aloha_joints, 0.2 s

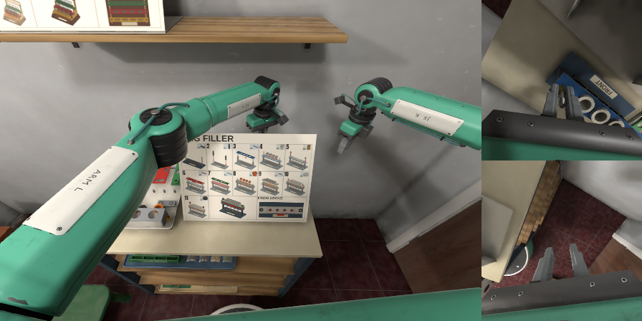R joints 89 61 -93 92 -91 86 -1, 616 -418 158, 1 0 -100, 53 -85 0, 27. L joints 88 -14 -97 34 -86 85 -108, 714 -135 130, 0 0 -100, -40 92 0, 12. Torso joints 653. Base. Camera 137 -9 625, 69 -6 -72, -8 -100 0
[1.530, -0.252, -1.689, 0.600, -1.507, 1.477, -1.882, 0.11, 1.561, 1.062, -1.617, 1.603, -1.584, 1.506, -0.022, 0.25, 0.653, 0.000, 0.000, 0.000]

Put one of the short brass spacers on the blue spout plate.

[1.526, -0.255, -1.689, 0.595, -1.507, 1.472, -1.884, 0.00, 1.561, 1.062, -1.617, 1.602, -1.583, 1.506, -0.022, 0.25, 0.653, 0.000, 0.000, 0.000]
